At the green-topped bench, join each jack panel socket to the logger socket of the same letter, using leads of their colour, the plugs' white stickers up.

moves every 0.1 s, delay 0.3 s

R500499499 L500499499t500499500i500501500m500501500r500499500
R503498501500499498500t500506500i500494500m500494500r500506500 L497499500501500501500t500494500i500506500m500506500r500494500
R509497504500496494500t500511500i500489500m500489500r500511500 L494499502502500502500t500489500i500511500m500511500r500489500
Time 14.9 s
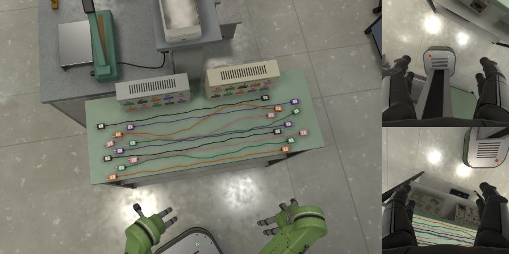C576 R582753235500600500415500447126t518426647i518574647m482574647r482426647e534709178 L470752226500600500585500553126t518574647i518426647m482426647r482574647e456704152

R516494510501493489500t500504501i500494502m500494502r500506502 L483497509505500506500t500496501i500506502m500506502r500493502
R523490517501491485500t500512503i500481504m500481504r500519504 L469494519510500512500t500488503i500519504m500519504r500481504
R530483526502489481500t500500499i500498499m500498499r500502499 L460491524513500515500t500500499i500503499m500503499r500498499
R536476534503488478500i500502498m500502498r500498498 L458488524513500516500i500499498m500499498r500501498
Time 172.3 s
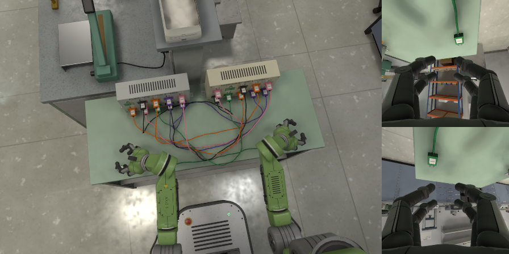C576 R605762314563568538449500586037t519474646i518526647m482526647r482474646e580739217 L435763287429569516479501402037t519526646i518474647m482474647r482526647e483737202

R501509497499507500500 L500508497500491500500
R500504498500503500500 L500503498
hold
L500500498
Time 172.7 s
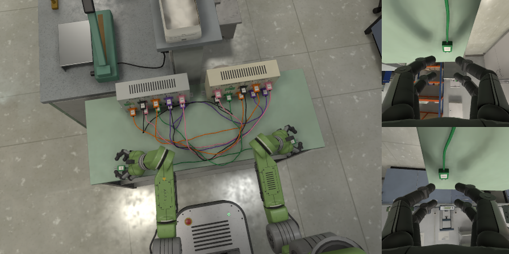C576 R607771309570568523468500595037t519474646i518526647m482526647r482474646e580740220 L431771281427568497503500400037t519526646i518474647m482474647r482526647e483738207

hold
hold
hold
R504504500 L498504499
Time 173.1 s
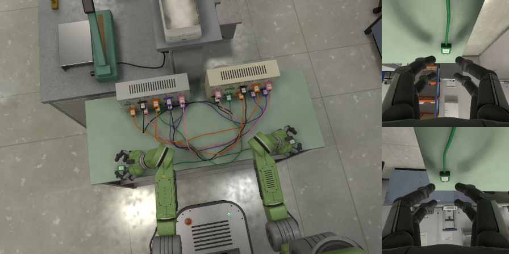C576 R607772309570568521471500596037t519474646i518526647m482526647r482474646e579740221 L431772281427568495507500400037t519526646i518474647m482474647r482526647e483738208

R507508500 L496509498
R507513500 L495513498
R506516501500499501500 L496515499501501500500
R504514500 L497513499
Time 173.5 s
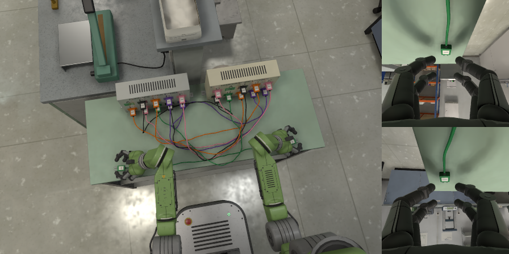C576 R608773309570568521471500596037t519474646i518526647m482526647r482474646e579740221 L431773281427568495507500400037t519526646i518474647m482474647r482526647e483738208

R502510499 L499509499
L500505499
hold
R500500499
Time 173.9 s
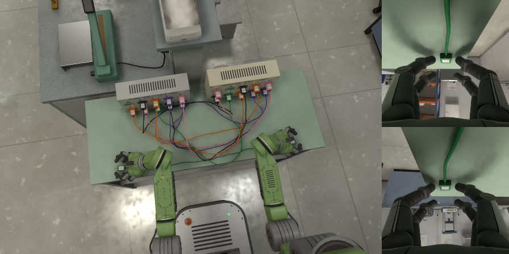C576 R610779310570569522470500595037t519474646i518526647m482526647r482474646e580741221 L429779281427568496506500400037t519526646i518474647m482474647r482526647e483739207

hold
Rt500502501i500496500m500497500r500502501 Lt500497500i500504500m500503500r500497500
Rt500504501i500494500m500495500r500504501 Lt500495500i500506500m500506500r500495500
Rt500504500m500495500r500505500 Lr500495500
Rt500506500i500494500m500495500r500506500 Lt500495500i500506500m500506500r500495500
Rt500506500i500494500m500495500r500506500 Lt500495500i500506500m500506500r500495500
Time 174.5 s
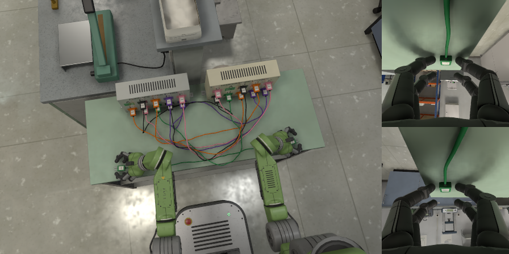C576 R610780310569569522470500595036t519474646i518526647m482526647r482475646e580742220 L429780281427568496506501400036t519526646i518474647m482474647r482526647e483740207

Rt500505500i500494500m500495500r500506500 Lt500495500i500506500m500506500r500495500
Rt500506500i500494500m500495500r500506500 Lt500495500i500506500m500506500r500495500
Rt500501500i500499500m500495500r500506500 Lt500501500i500502499m500506500r500495500
Ri500499499m500495500r500506500 Li500501499m500506500r500495500
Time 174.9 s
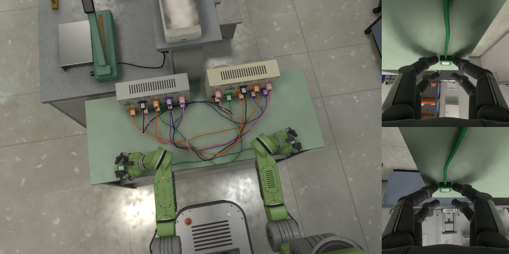C576 R610780310569569522470500595023t519480647i518520647m482520647r482481647e580742220 L429780281427568496506501400023t519519646i518480647m482482647r482519647e483740207

Rt500500499m500495500r500506500 Lm500506500r500495500
Rm500495500r500506499 Lm500506500r500495500
Rm500495500r500506500 Lm500506500r500495500
Rm500494500 Lr500495500
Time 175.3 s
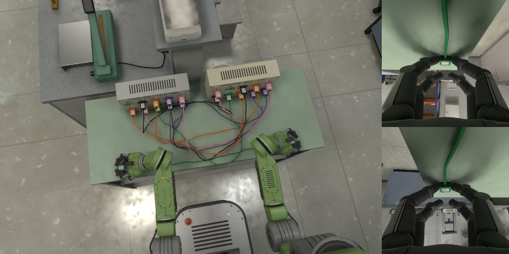C576 R610780310569569522470500595021t519482647i518519648m482514647r482488647e580742220 L429780281427568496506501400022t519519647i518481647m482488647r482514647e483740207

Rm500494500r500503500 Lr500495500
Rt500510497i500486495m500488494r500512494 Lt500491497i500514495m500514493r500488494
Rt500519492i500473488m500476485r500525485 Lt500481492i500527488m500526484r500476485
R500499499t500525487i500464480m500468477r500533476 L500499499t500478490i500530485m500530480r500472481
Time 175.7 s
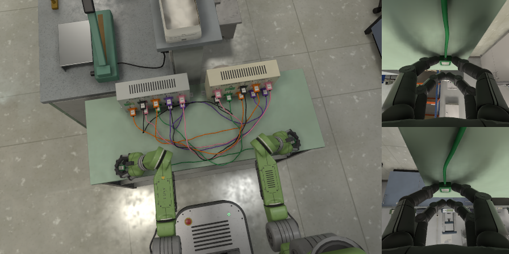C576 R610780310569569522470500595021t519481647i518519647m482509647r482494647e580742220 L429780281427568496506500400022t519519647i518481647m482494647r482509647e483740207

R500494500t500519491i500473487m500476485r500525484 L500494499t500485494i500521491m500521488r500481489
R499487500500499500500t500511495i500483493m500486492r500516491 L500488500t500490496i500515494m500516492r500486493
R495480501501496500500t500510496m500487493r500514492 L500482502500504500500
R491475504501492500500 L501477505500508500500
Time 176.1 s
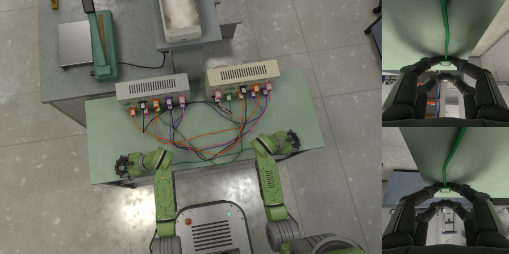C576 R610780310569569522470500595017t519483646i518517646m482505646r482495646e580742220 L429780281427568496506500400017t519517646i518483646m482496646r482506646e483740207

R484472508500488500500i500484494 L502474509500512500500t500489496
R478471511500484500500 L503474514500515500500
R473471516500483500500 L504474520500517500500
R469472518500482499500 L505474523500518500500
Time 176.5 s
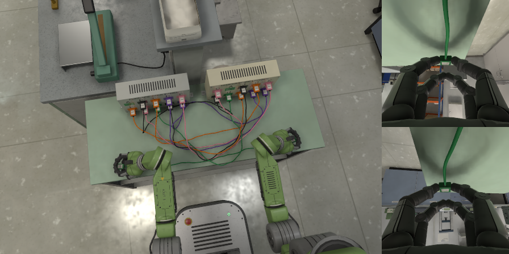C576 R608772311568568526464499593018t519483646i518517646m482506646r482495646e580740219 L429773282427568500500500400018t519517646i518483646m482496646r482507646e483738206

R467474520500482500500 L505474526500519500500
R467476520500482500500 L505476526500519500500
R467482520501483500500 L505480526501518500500
R467490519500483500500 L505484526501518500500
